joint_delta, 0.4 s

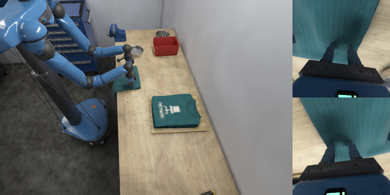R joints -11 19 89 4 -103 14, 553 -106 908, 7 8 -99, 2 100 8, 43. L joints -15 21 86 4 -102 15, 557 70 909, 6 -9 -99, 2 100 -8, 42. Torso joints 735. Base. Camera 511 -1022 1991, 11 57 -81, 99 -15 3

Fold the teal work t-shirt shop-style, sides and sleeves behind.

R500497498500506500500 L500498498500507500500 B500500500
